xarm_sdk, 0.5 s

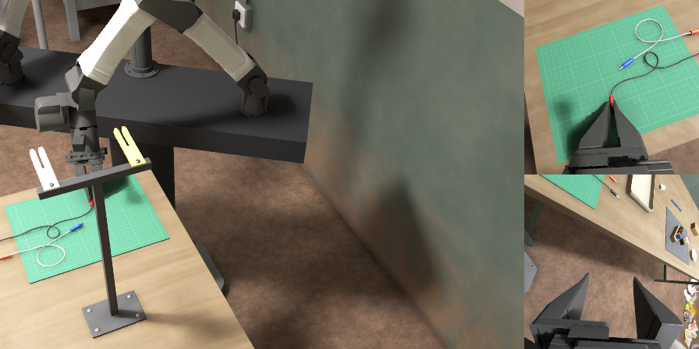R 303 -304 82, 68 1 -73, 56 -65 51, 75. L 381 -4 14, 50 18 -85, 34 -94 0, 7. Camera 1351 402 1030, -74 -4 -68, -12 99 7
right.set_servo_cartesian([303.3, -303.8, 81.8, 145.0, -27.1, 58.1])
right.set_gripper_position(850)
left.set_servo_cartesian([381.2, -4.3, 13.9, 179.9, -31.8, 20.1])
left.set_gripper_position(77)

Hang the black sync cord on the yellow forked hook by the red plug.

left.set_servo_cartesian([378.5, 0.7, 90.9, 174.4, -32.7, 29.4])
left.set_gripper_position(0)
